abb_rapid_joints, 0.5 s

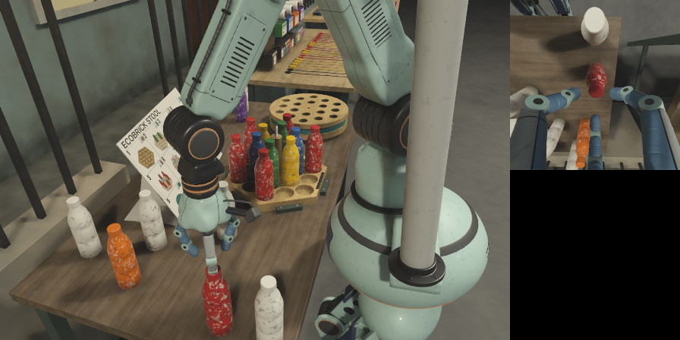R joints -44 17 125 -9 33 -9, 268 268 217, 0 -1 -100, 49 87 -1, 50, tips 0 -33 147, 28 17 146, -28 17 146. Torso joints 298. Base. Camera 2 716 724, 30 -79 -54, -94 -33 -4
MoveAbsJ [-44.3,17.3,125.5,-9.0,33.4,-9.0], vmax, fine, tool0;
g_MoveTo 49.6;
Set_thumb [0.0,-33.0,146.7];
Set_index [28.2,16.6,146.4];
Set_middle [-28.1,16.8,146.2];
Set_torso [298.1];
Set_base [0.0,0.0,0.0];

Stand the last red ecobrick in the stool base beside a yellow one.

MoveAbsJ [-44.4,18.2,125.3,-8.6,32.5,-9.2], vmax, fine, tool0;
g_MoveTo 49.7;
Set_thumb [0.0,-33.0,146.6];
Set_index [28.2,17.0,146.4];
Set_middle [-28.2,16.9,146.2];
Set_base [0.0,-0.2,0.0];
